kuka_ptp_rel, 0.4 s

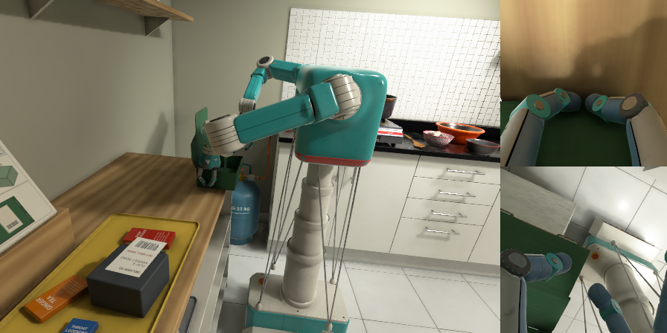R joints 83 66 -110 126 -109 57 101, 344 -277 863, 3 -4 -100, -94 33 -4, 24, tips 0 -23 120, 94 0 111, 0 15 119, -92 0 112. L joints 66 28 -79 91 -116 80 124, 437 83 824, 8 3 -100, 69 72 8, 9, tips 0 12 122, 12 0 123, 0 -11 123, -11 0 122. Torso joints 486. Base. Camera 201 1055 1303, 7 -93 -37, -99 -10 7

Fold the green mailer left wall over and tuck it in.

R: PTP_REL {A1 -5.06, A2 5.25, A3 -2.40, A4 6.24, A5 -5.31, A6 1.62, A7 15.75}
R: GRIP(37.5)
R: SET_thumb({thumb_x 0.0, thumb_y 0.5, thumb_z 0.3})
R: SET_index({index_x -1.1, index_y 0.0, index_z 0.2})
R: SET_middle({middle_x 0.0, middle_y 0.2, middle_z 0.6})
R: SET_ring({ring_x 1.8, ring_y 0.0, ring_z 1.6})
L: PTP_REL {A1 0.39, A2 0.30, A3 0.30, A4 0.61, A5 0.35, A6 0.49, A7 0.21}
L: GRIP(0.6)
L: SET_index({index_x 0.0, index_y 0.0, index_z -1.0})
SET_torso({t1 -4.8})
